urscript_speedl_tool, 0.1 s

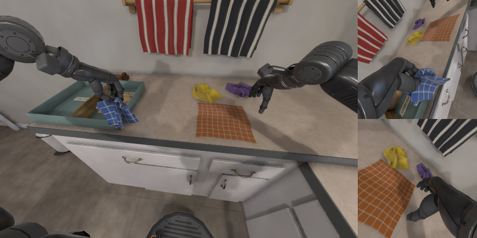R 316 290 399, 1 100 5, 7 -5 100, 85, tips 15 -3 125, 22 96 126, 4 97 126, -13 97 122, -27 97 106. L -225 243 338, 1 100 0, -72 1 -69, 0, tips 19 -46 121, 22 -63 126, 4 -59 125, -12 -54 122, -27 -55 109. Base. Head 8 42. Camera 428, 0 69 72, 100 0 0

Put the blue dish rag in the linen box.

speedl(in_tool([0.000, 0.000, 0.000, 0.00, 0.00, 0.00]), a=5) # right
rq_move(30) # right
set_thumb([0.000, 0.000, 0.000]) # right
set_index([0.000, 0.000, 0.000]) # right
set_middle([0.000, 0.000, 0.000]) # right
set_ring([0.000, 0.000, 0.000]) # right
set_little([0.000, 0.000, 0.000]) # right
speedl(in_tool([-0.075, 0.122, 0.020, 0.06, 0.04, -0.67]), a=5) # left
rq_move(255) # left
set_thumb([0.000, 0.000, 0.000]) # left
set_index([0.000, 0.000, 0.000]) # left
set_middle([0.000, 0.000, 0.000]) # left
set_ring([0.000, 0.000, 0.000]) # left
set_little([0.000, 0.000, 0.000]) # left
set_base([0.000, 0.000, 0.00])
set_head([0.00, 0.00])
